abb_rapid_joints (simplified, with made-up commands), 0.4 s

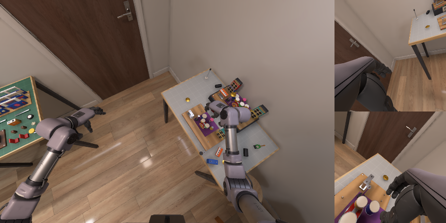R joints 6 11 99 30 -73 -31, 501 -275 946, 0 0 -100, 84 54 0, 37, tips 15 22 124, 23 74 125, 5 75 125, -11 40 66, -27 38 60. L joints -15 50 120 47 -58 1, 420 393 1031, 0 0 -100, -93 37 0, 96, tips 15 12 123, 26 -105 124, 5 -106 125, -16 -106 122, -40 -102 103. Torso joints 780. Base. Head 0 69. Camera 216 0 1707, 36 0 -93, 0 -100 0
T_ROB_R: MoveAbsJ [6.3,10.7,98.7,29.6,-72.6,-31.3], v10, fine, tool0;
T_ROB_R: g_MoveTo 37.4;
T_ROB_R: Set_thumb [15.2,21.7,124.4];
T_ROB_R: Set_index [22.9,73.8,125.5];
T_ROB_R: Set_middle [5.0,74.6,125.1];
T_ROB_R: Set_ring [-11.3,40.4,66.3];
T_ROB_R: Set_little [-27.0,37.5,59.7];
T_ROB_L: MoveAbsJ [-15.4,49.8,120.1,47.2,-57.8,0.7], v10, fine, tool0;
T_ROB_L: g_MoveTo 96.0;
T_ROB_L: Set_thumb [15.1,12.0,123.1];
T_ROB_L: Set_index [25.9,-105.5,124.4];
T_ROB_L: Set_middle [5.0,-106.2,125.3];
T_ROB_L: Set_ring [-16.1,-106.3,121.7];
T_ROB_L: Set_little [-39.7,-102.1,103.2];
Set_torso [780.2];
Set_base [0.0,0.0,0.0];
Set_head [0.1,68.8];

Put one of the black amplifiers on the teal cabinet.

T_ROB_R: MoveAbsJ [-3.2,31.6,105.2,55.0,-70.5,-39.7], v300, fine, tool0;
T_ROB_R: g_MoveTo 36.6;
T_ROB_R: Set_thumb [15.2,20.7,124.4];
T_ROB_R: Set_index [22.9,72.8,125.5];
T_ROB_R: Set_middle [5.0,72.6,125.1];
T_ROB_R: Set_ring [-11.3,39.4,66.3];
T_ROB_R: Set_little [-27.0,37.5,60.4];
T_ROB_L: MoveAbsJ [-15.3,49.7,120.1,47.1,-57.9,0.7], v10, fine, tool0;
T_ROB_L: Set_thumb [15.0,11.9,123.1];
T_ROB_L: Set_index [25.9,-105.4,124.4];
Set_base [0.1,-0.1,0.0];
